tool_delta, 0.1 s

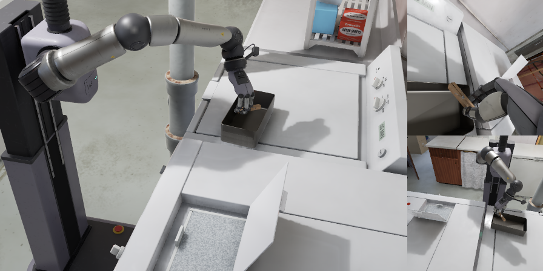R 122 778 1164, -4 100 7, 37 8 -93, 10, tips 12 25 105, 18 48 106, 4 48 106, -11 40 103. Camera 873, 1 60 80, 100 -1 0

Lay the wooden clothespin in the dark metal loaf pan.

R535458519501500491490t500505499i500498499m500497499r500500500
